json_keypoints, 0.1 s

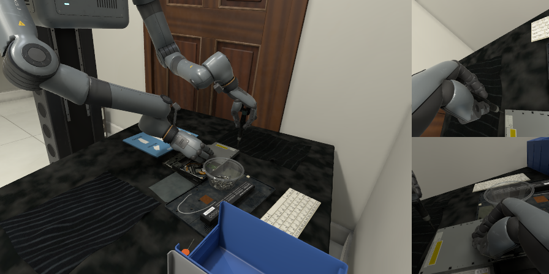R 473 162 533, 25 74 -63, 95 -32 1, 0, tips 17 38 122, 24 50 125, 6 44 71, -13 40 63. L 529 275 627, -5 8 -100, -82 -58 -1, 8, tips 17 -34 123, 24 -57 124, 6 -59 124, -14 -43 56. Base. Camera 882 -468 960, -50 74 -44, 81 59 7
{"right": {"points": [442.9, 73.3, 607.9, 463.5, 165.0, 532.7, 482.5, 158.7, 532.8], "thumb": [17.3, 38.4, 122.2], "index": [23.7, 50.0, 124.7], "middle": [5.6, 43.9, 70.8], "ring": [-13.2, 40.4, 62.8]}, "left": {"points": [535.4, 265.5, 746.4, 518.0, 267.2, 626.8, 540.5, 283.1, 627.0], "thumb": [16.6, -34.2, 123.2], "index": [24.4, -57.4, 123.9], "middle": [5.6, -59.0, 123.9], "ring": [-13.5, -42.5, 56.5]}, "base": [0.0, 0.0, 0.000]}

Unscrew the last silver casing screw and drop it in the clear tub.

{"right": {"points": [442.8, 73.3, 605.8, 463.4, 164.8, 530.3, 482.3, 158.5, 530.4], "thumb": [15.8, 39.4, 122.1], "index": [23.7, 52.4, 124.5], "middle": [5.6, 43.9, 71.5], "ring": [-13.2, 40.4, 63.1]}, "left": {"points": [532.9, 265.3, 747.1, 520.3, 272.4, 627.6, 540.1, 274.8, 627.3], "thumb": [22.0, -69.2, 106.1], "index": [23.5, -38.8, 115.5], "middle": [5.6, -39.0, 112.2], "ring": [-13.4, -42.4, 56.6]}, "base": [0.0, 0.2, 0.000]}
